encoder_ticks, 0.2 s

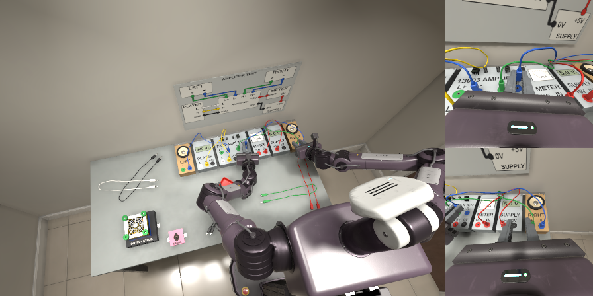R joints 62 55 -106 109 4 -46 -89, 546 -167 962, 76 11 -64, 15 -99 0, 27. L joints 51 19 -122 61 51 -39 -98, 621 73 891, 96 -16 -23, -16 -99 0, 11. Torso joints 872. Base. Camera 42 317 2067, 44 -9 -89, -19 -98 0
2751,2678,845,3288,2091,1520,1030,27,2623,2260,656,2748,2628,1603,928,11,872,0,0,2048

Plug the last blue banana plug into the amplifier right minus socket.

2751,2678,845,3288,2091,1520,1030,27,2613,2253,655,2729,2629,1609,934,0,872,0,0,2048
